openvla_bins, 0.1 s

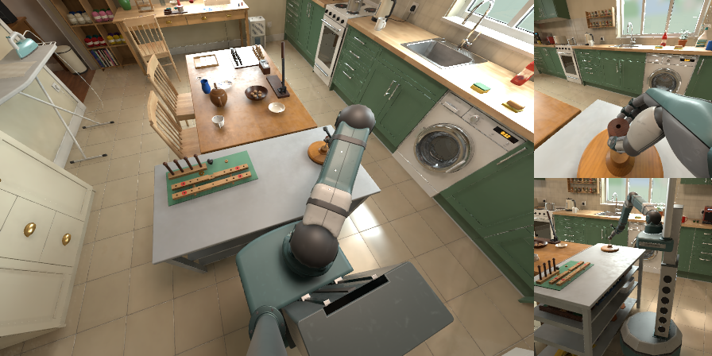R 369 -234 1063, -27 -10 96, 90 -36 22, 33, tips 16 23 124, 21 71 125, 4 71 125. Base. Head -22 57. Camera 907, 0 -54 -84

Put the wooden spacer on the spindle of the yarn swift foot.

128 129 129 128 128 128 47 128 128 128 128 128 128 128 128 128 128 128 128 128 128
